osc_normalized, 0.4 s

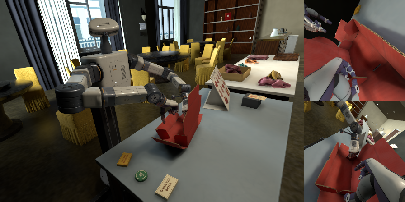R 527 -108 173, 6 10 -99, 26 96 11, 49, tips 15 3 124, 15 91 126, 6 44 74, -10 40 66, -21 39 60. L 580 123 41, 43 -1 -90, -6 100 -4, 0, tips 17 -36 105, 20 -50 106, 7 -45 63, -10 -43 56, -22 -42 51. Base. Camera 830 -784 597, -47 79 -40, 87 48 -8

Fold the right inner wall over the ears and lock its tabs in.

[-0.113, -0.531, -0.048, 0.196, -0.089, -0.305, -0.03, 0.000, 0.000, 0.000, 0.000, 0.000, 0.000, 0.000, 0.000, 0.000, 0.000, 0.000, 0.000, 0.000, 0.000, 0.000, 0.000, 0.000, 0.000, 0.000, 0.000, 0.000, 1.00, 0.000, 0.000, 0.000, 0.000, 0.000, 0.000, 0.000, 0.000, 0.000, 0.000, 0.000, 0.000, 0.000, 0.000, 0.000, 0.000, 0.000, 0.000]
